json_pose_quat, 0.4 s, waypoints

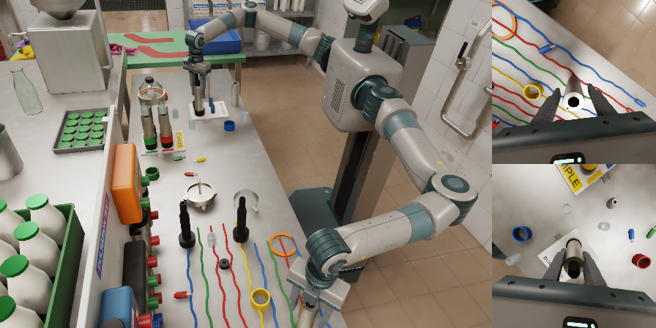R 645 -352 126, 0 0 -100, 75 -66 0, 42. L 462 752 83, 0 0 -100, -71 71 0, 68. Base. Camera 717 1108 888, -17 -75 -64, -98 19 4
{"right": {"position": [0.645, -0.352, 0.126], "rotation": [0.001, 0.912, 0.411, 0.002], "gripper": 0.042}, "left": {"position": [0.462, 0.752, 0.083], "rotation": [0.001, 0.381, -0.924, 0.000], "gripper": 0.068}, "base": [0.000, 0.000, 0.000]}

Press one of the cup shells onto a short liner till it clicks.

{"right": {"position": [0.644, -0.352, 0.124], "rotation": [0.001, 0.911, 0.411, 0.001], "gripper": 0.052}, "left": {"position": [0.464, 0.752, 0.083], "rotation": [0.002, 0.381, -0.924, -0.001], "gripper": 0.030}}
